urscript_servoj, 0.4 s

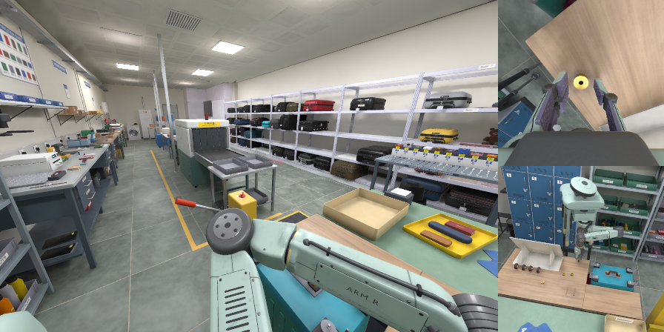R joints -56 106 74 140 -113 -88 -126, 502 -93 38, -1 0 -100, 64 -77 0, 45. Torso joints 618. Base. Head 37 17. Camera 230 57 534, 76 58 -29, 61 -80 0
servoj([-0.9716, 1.8523, 1.2908, 2.4463, -1.9689, -1.5291, -2.2051])
rq_move(159)
set_torso([0.618])
set_base([0.000, 0.000, 0.0000])
set_head([0.6499, 0.2930])

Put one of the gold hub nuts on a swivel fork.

servoj([-0.9754, 1.8381, 1.3179, 2.4650, -1.9330, -1.5108, -2.2126])
rq_move(223)
